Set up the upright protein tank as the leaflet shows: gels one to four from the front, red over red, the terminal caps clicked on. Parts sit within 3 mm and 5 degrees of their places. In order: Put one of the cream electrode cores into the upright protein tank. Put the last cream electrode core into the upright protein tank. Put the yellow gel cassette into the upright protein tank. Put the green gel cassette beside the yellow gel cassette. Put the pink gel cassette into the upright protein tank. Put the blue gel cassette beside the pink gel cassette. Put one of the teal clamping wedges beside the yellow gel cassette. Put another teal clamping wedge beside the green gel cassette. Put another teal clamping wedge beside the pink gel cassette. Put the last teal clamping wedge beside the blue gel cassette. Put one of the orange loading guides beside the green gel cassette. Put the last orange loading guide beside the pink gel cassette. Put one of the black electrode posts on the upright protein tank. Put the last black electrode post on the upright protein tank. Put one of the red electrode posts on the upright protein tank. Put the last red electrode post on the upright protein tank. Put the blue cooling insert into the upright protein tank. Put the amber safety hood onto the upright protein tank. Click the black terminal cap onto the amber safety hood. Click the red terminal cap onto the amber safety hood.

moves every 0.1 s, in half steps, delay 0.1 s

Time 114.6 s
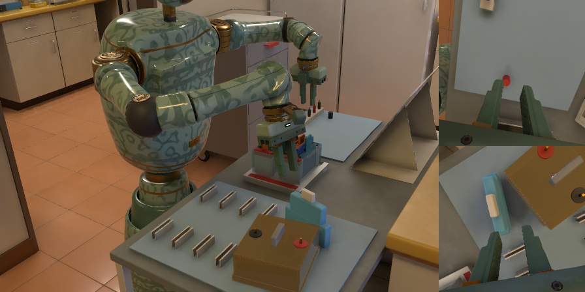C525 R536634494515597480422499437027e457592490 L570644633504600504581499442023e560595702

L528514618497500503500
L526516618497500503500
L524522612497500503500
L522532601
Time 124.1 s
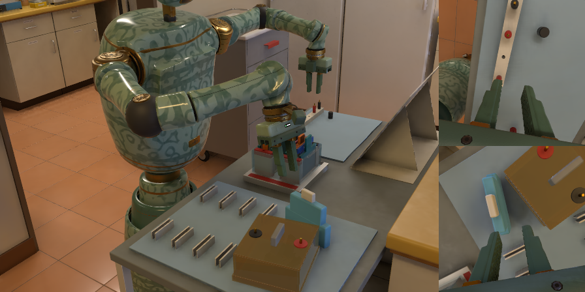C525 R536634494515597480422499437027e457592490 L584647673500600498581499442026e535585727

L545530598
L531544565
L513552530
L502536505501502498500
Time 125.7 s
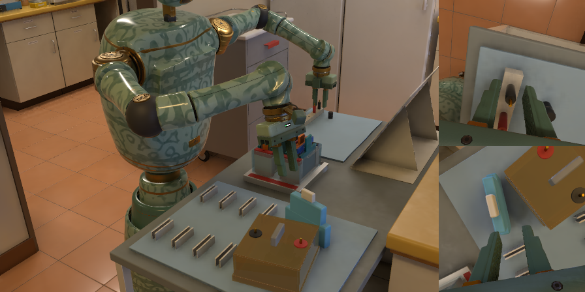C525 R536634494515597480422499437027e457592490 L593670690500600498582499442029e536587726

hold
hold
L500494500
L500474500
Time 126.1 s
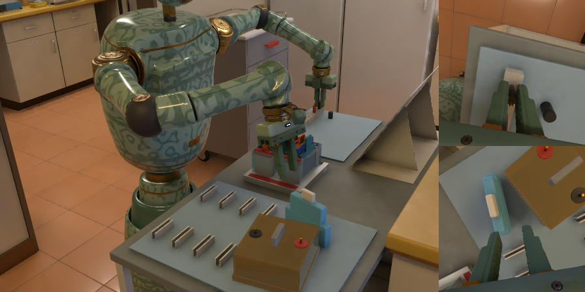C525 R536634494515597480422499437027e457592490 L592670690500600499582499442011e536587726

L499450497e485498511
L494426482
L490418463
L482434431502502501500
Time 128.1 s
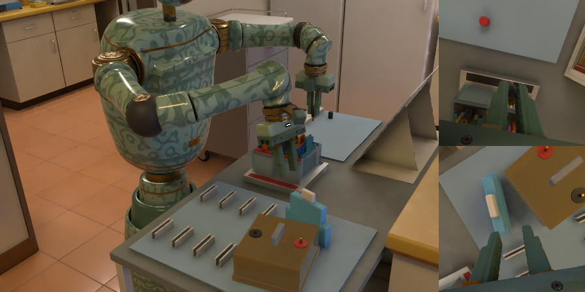C525 R536634494515597480422499437027e457592490 L568639596500600500581500441011e571594667

L476514409
L484532445
L493542480
L501532498
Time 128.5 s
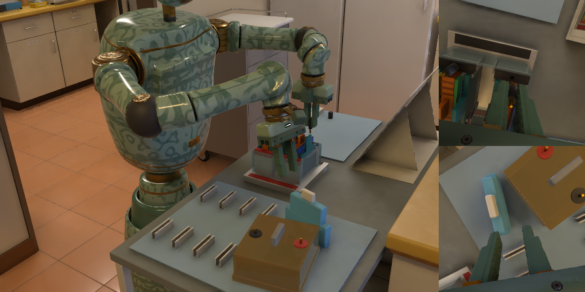C525 R536634494515597480422499437027e457592490 L562642577500600501581500441011e571595649

hold
L499500502
hold
hold
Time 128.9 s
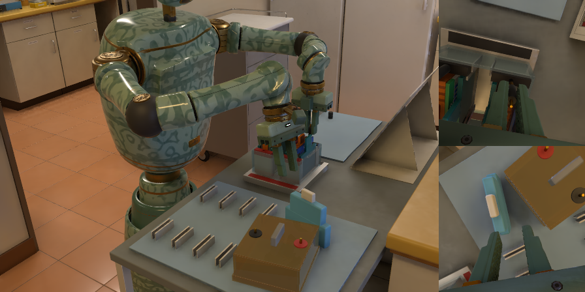C525 R536634494515597480422499437027e457592490 L562646577500600500581499441011e570598649

L499502502498498499500
L500506500
L498508499
L497508501499500502500
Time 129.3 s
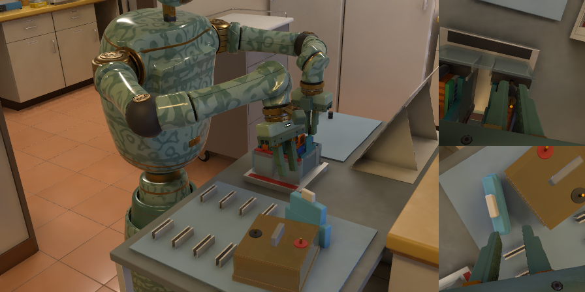C525 R536634494515597480422499437027e457592490 L563646577501600499582499442011e570598649

L499508502
L499506502
L500504500
hold
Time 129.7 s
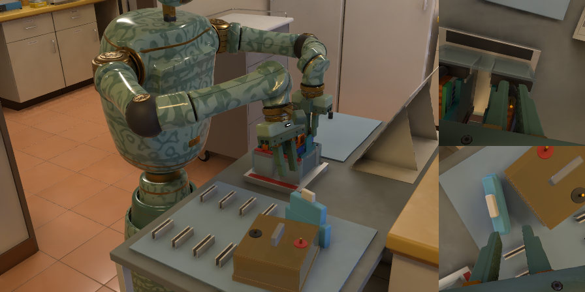C525 R536634494515597480422499437027e457592490 L562648577500600498582499442011e570600649

hold
hold
L497508501
L497516501
L499516502
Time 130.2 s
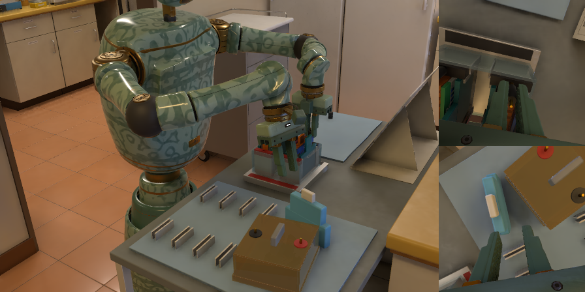C525 R536634494515597480422499437027e457592490 L562649577500600498582499442011e570600649

L500508500500500500510
L500502500500500500509
hold
hold
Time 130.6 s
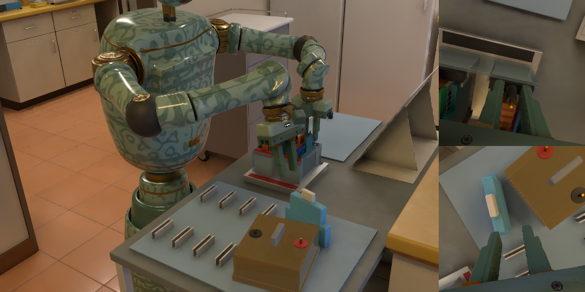C525 R535634494515597480422499437027e457592490 L562651577500600499581499442020e570602649

L497494501
L497476501
L499454502e503476499
L501436509e505464504
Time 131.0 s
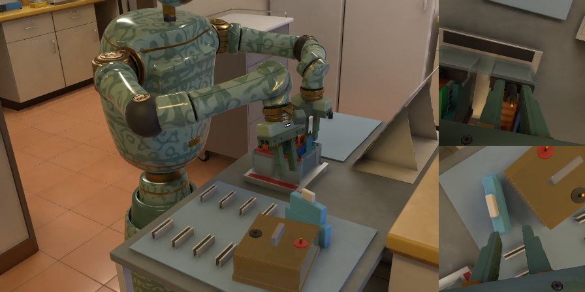C525 R536634494515597480422499437027e457592490 L562650577500600499581499442020e570600649

L501434522
L506460557
L511488592502500501503
L511508611
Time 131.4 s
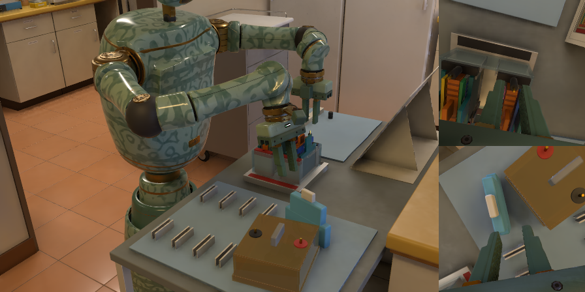C525 R535634494515597481422499437027e457592490 L563638583500600498581499442020e572593655

L510514613
L510516613
L511518616
L511518616
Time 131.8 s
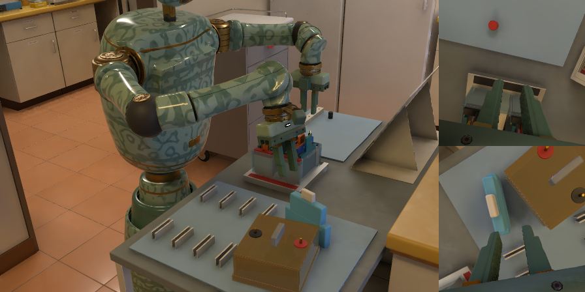C525 R536634494515597481422499437027e457592490 L565640606500600499581499442023e570594678

L511518616502502501503
L511516616
L511516616
L510516615
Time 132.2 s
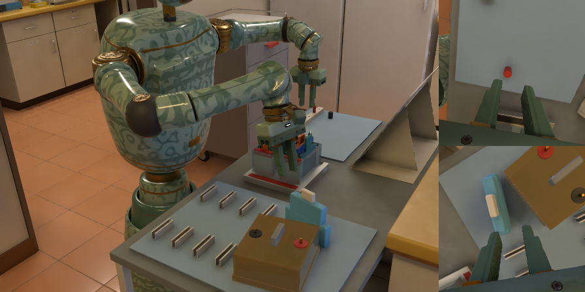C525 R536634494515597480422499437027e457592490 L568644630500600499581499441026e559594702

L510518613
L511526607
L508536593501500498503
L505546559
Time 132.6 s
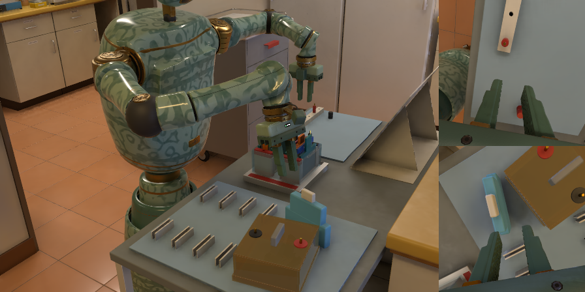C525 R535634494515597480422499437027e457592490 L570649654500600499581499441026e543589721

L502548525
L500530504
L500510500
hold
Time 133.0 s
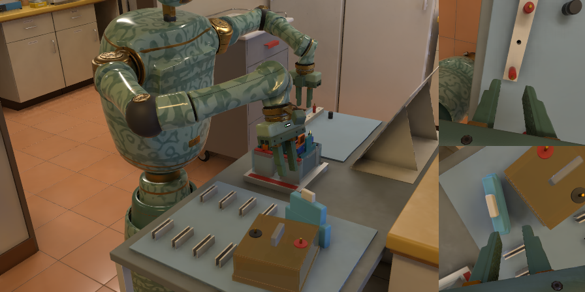C525 R536634494515597480422499437027e457592490 L571658661500600499581499441029e539588725

hold
hold
hold
L498512499502498501500
L498528499
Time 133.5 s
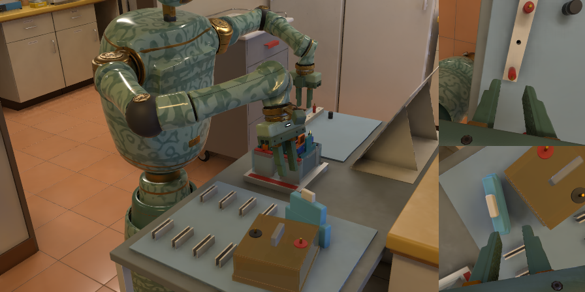C525 R536634494515597480422499437027e457592490 L571658661501600499581499441029e539588724

L500538500
L499538502
L497538501
L497532501
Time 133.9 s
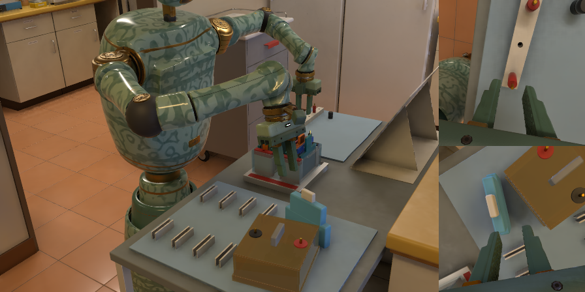C525 R536634494515597480422499437027e457592490 L571665661500600500582500442029e541589723

L500520500
L500506500498500499471
hold
L497498501500500500500
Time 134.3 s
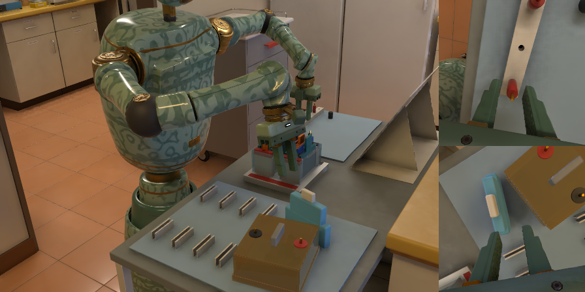C525 R536634494515597480422499437027e457592490 L571670661500600499582500442024e541590722

hold
L500494500
L500474500
L499448497
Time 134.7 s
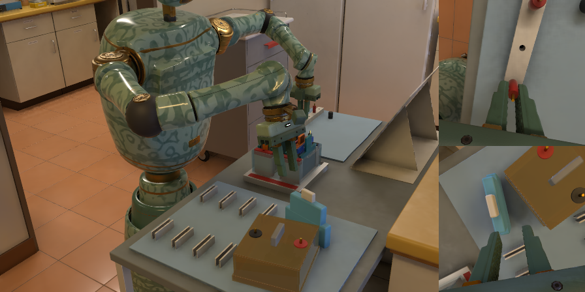C525 R536634494515597480422499437027e457592490 L571669661500600499582500442011e541590723

L494424489
L486412472
L475420446
L464436422
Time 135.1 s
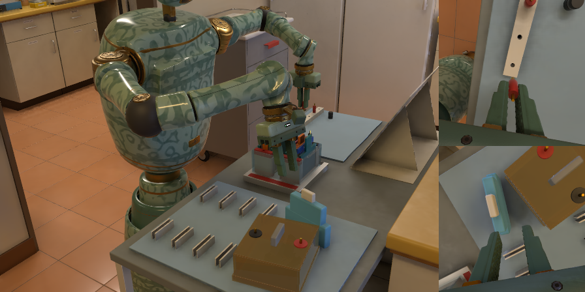C525 R536634494515597480422499437027e457592490 L570655658501600499582499442011e540588724

L457454403499502502500
L450468394e577526417
L447474390
L448474388
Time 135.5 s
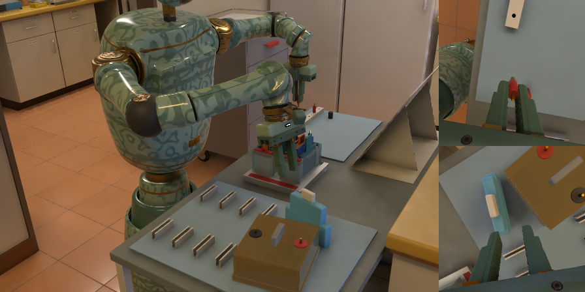C525 R536634494515597480422499437027e457592490 L561644640500600499581500441011e553593712

L447476390
L447474390
L448474393
L448474393
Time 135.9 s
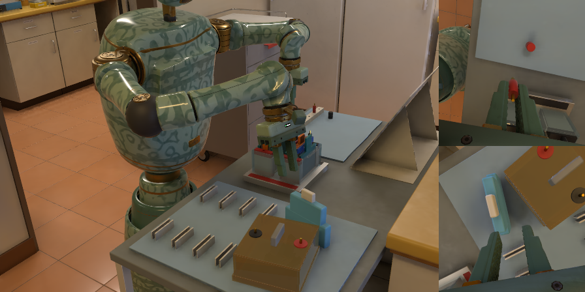C525 R536634494515597480422499437027e457592490 L550639617500600500581500441011e567594686

L446474392
L447474390
L448476393
L448478393e483480377
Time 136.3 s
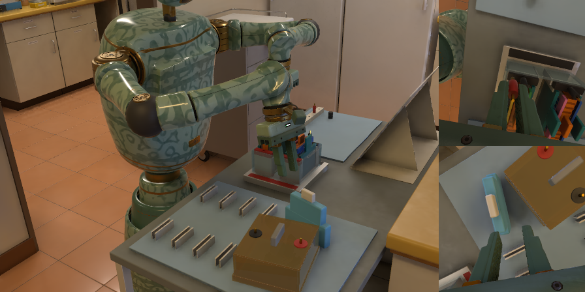C525 R536634494515597480422499437027e457592490 L539634594500600500581500441011e572589657

L449486396e473492384
L451502401e470504398
L463536423e472532423
L476566449
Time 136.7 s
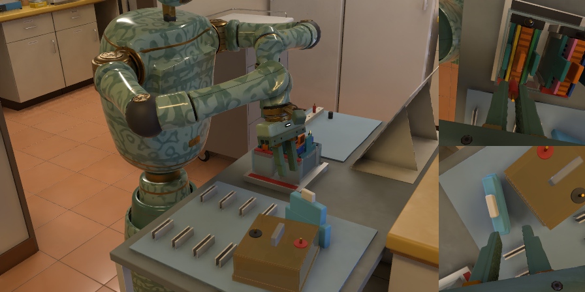C525 R536634494515597480422499437027e457592490 L529631572500600501581500441011e567585632

L489570474
L497558492
L499534502
L501512503
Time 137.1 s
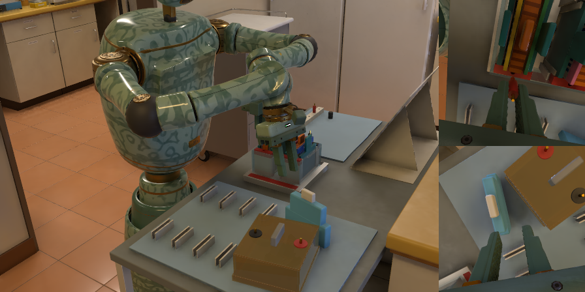C525 R536634494515597480422499437027e457592490 L525644565500600500581500441011e563596626

hold
hold
L499504502
L499506502
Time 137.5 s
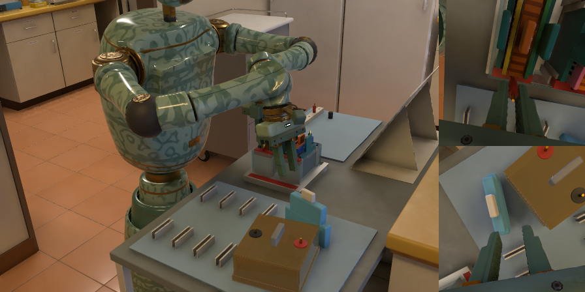C525 R536634494515597480422499437027e457592490 L526646565500600499581500441011e564597626

L499508502
L500508500501500498500
L500508500
L500506500
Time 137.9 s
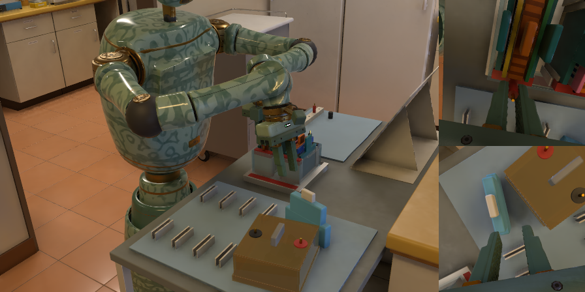C525 R536634494515597480422499437027e457592490 L526648565500600500581500441011e563598626

L499504502
hold
hold
hold
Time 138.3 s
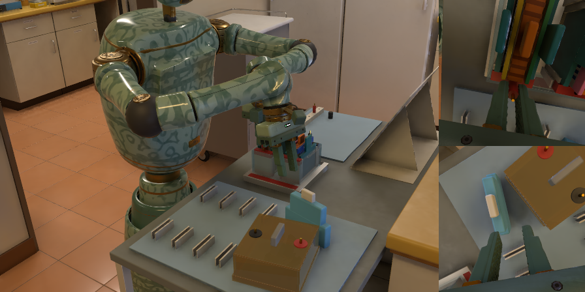C525 R536634494515597480422499437027e457592490 L526649565500600500581500441011e563599626

L500508500
L500516500
L500514500
L500508500500500500510
L499504502500500500509
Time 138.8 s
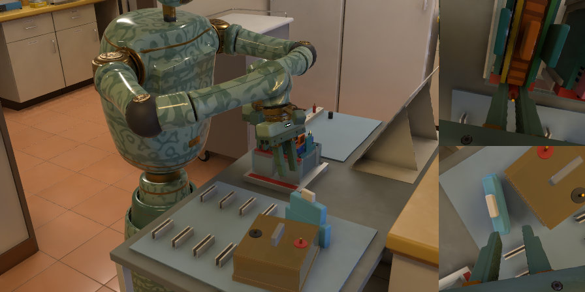C525 R536634494515597480422499437027e457592490 L526651565500600500581500441011e563601626

L497496501
L497474501
L499450502e503468499
L503432508e507454505
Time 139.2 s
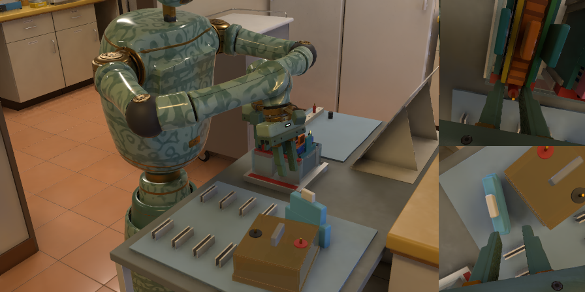C525 R536634494515597480422499437027e457592490 L526650565500600500581500441020e563599626

L509426519e511446515
L524446550
L541472583
L552496603
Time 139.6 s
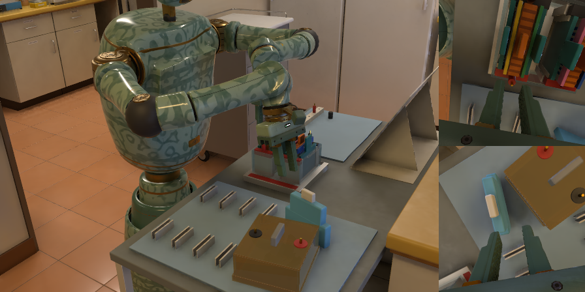C525 R535634494515597481422499437027e457592490 L528636570501600500581499441020e566590631

L556508609500500500503e526516622
L556514609e516524626
L553516610502500501500
L555516611
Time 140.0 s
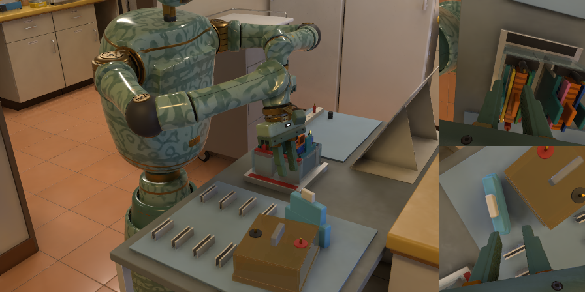C525 R536634494515597480422499437027e457592490 L540637592501600498581498441023e572592656

L555514611
L555516611
L555516611502500501503
L555516611
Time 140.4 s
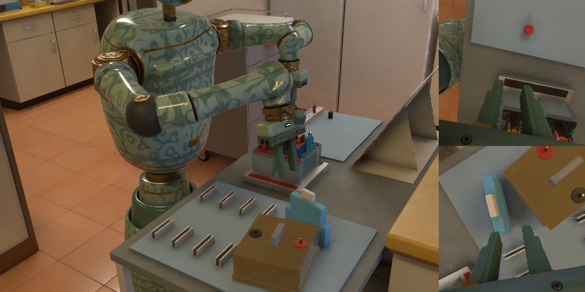C525 R536634494515597480422499437027e457592490 L551640615500600498581499441023e568595685

L555516611
L555516611
L556514613
L554514612
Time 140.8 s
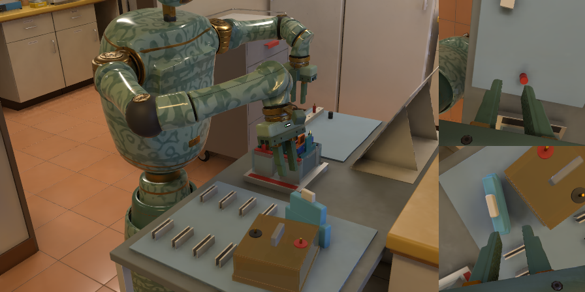C525 R536634494515597480422499437027e457592490 L564644640499600499581500441026e550592714

L553514610
L554514608
L554514608501500498503
L551520604
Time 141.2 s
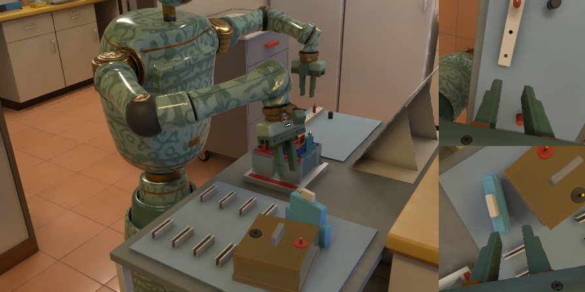C525 R535634494515597480422499437027e457592490 L575647660499600499581500441026e540587724

L545532593
L529544560503500499500
L511550526
L502534505
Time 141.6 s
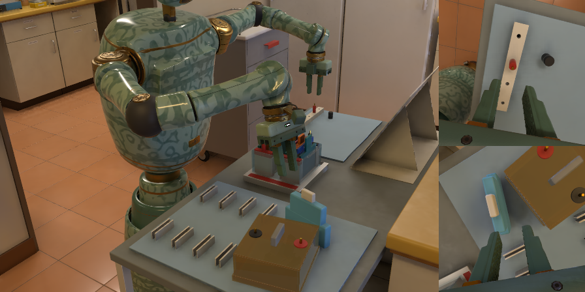C525 R536634494515597480422499437027e457592490 L584653679500600499581500441029e533584728

hold
L498500499
hold
L498502499
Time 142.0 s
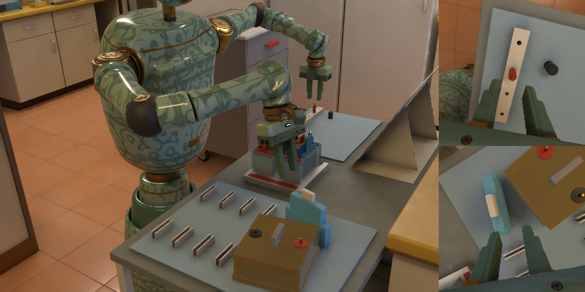C525 R536634494515597480422499437027e457592490 L585658679500600499581500441029e534585728

L498514499
L499526497498498499500
L500536500
L500540500
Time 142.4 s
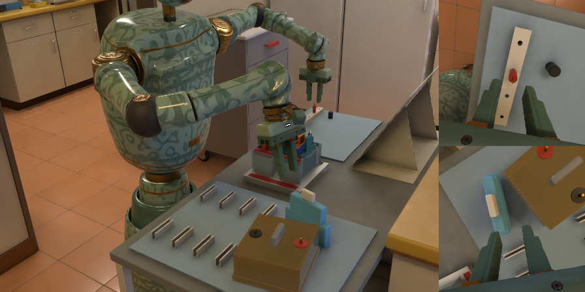C525 R536634494515597480422499437027e457592490 L584661679500600499581499442029e534585727

L498538499
L498532499
L499520502
L499506502500500500471
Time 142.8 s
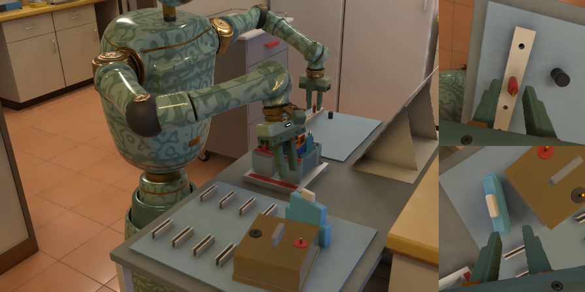C525 R536634494515597480422499437027e457592490 L584669679500600498582499442029e536587726

hold
hold
hold
L500496500
L500474500
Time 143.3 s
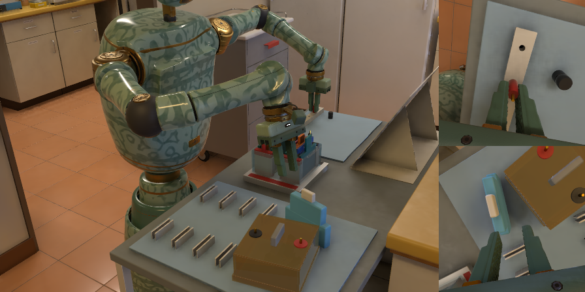C525 R536634494515597480422499437027e457592490 L585670679500600499582499442011e536587726

L498450495
L492432477e491498507
L485426454
L477440423502502501500
